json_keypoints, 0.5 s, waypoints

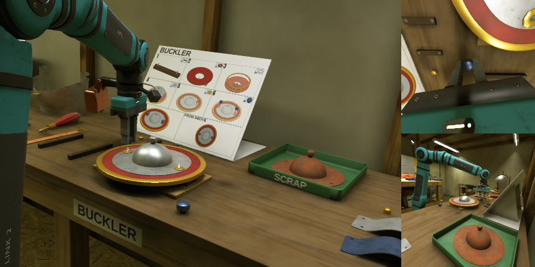R 519 469 31, 0 0 -100, -85 -53 0, 23. Camera 58 -403 342, 61 74 -28, 79 -61 7
{"arm": {"points": [519.3, 468.8, 150.6, 537.6, 480.2, 30.5, 501.0, 457.2, 30.6]}}

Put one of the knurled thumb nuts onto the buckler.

{"arm": {"points": [481.6, 397.5, 222.5, 482.8, 407.9, 102.5, 480.4, 388.0, 102.4]}}
